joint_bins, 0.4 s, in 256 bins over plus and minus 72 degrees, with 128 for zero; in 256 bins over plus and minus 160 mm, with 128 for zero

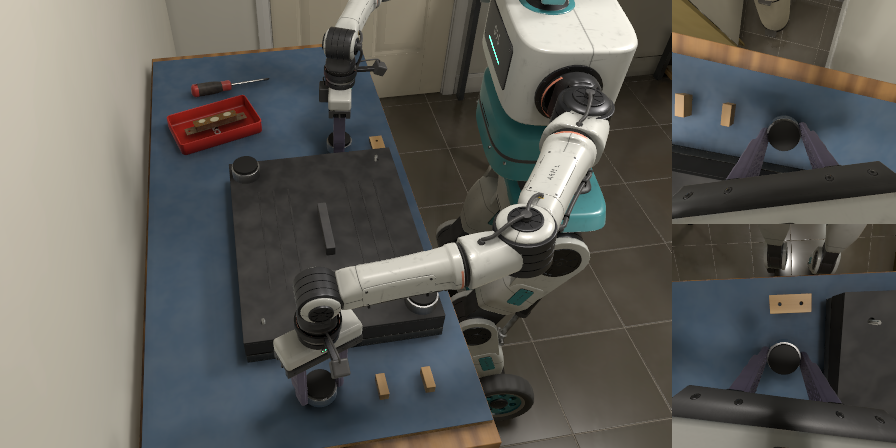R joints 82 20 -86 94 -97 92 -104, 450 -47 36, 0 0 -100, 4 100 0, 57. L joints 91 64 -99 55 -85 84 110, 496 578 38, 0 0 -100, 87 49 0, 57. Torso joints 363. Base. Camera 487 1108 1020, -2 -67 -74, -100 2 1

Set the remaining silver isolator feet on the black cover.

139 121 134 125 139 137 85 96 140 121 132 126 125 143 155 95 128 128 128 128
